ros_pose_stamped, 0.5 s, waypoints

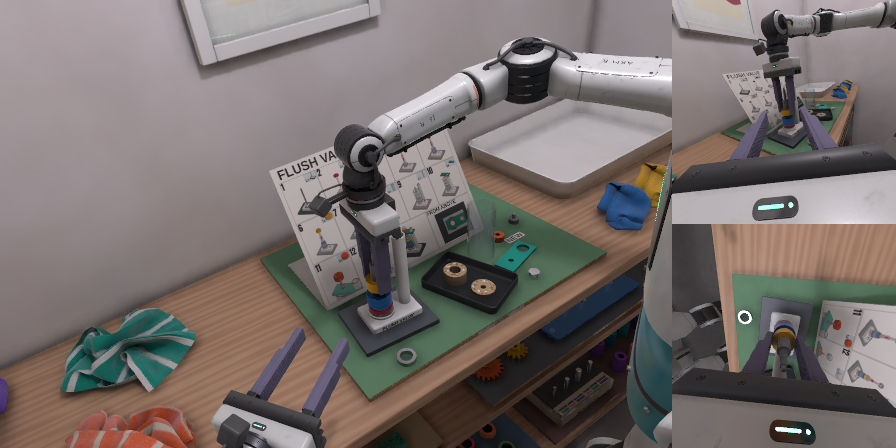R 533 -19 121, 0 0 -100, 85 -52 0, 42. L 503 191 176, 15 -99 0, -99 -15 0, 60. Base. Camera 162 523 682, 53 -65 -55, -83 -54 -15
right_pose: {position: {x: 0.5326, y: -0.0185, z: 0.1206}, orientation: {x: -0.872, y: -0.490, z: 0.000, w: 0.002}}
right_gripper: {position: 0.0420}
left_pose: {position: {x: 0.5025, y: 0.1909, z: 0.1762}, orientation: {x: 0.536, y: -0.462, z: 0.536, w: 0.460}}
left_gripper: {position: 0.0599}
base: {forward: 0.0000, left: 0.0000, turn_left: 0.000}

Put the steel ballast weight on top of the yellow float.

right_pose: {position: {x: 0.5326, y: -0.0185, z: 0.1196}, orientation: {x: -0.872, y: -0.490, z: 0.000, w: 0.002}}
right_gripper: {position: 0.0530}
left_pose: {position: {x: 0.5030, y: 0.1910, z: 0.1761}, orientation: {x: 0.536, y: -0.462, z: 0.536, w: 0.461}}
base: {forward: -0.0001, left: 0.0000, turn_left: 0.000}
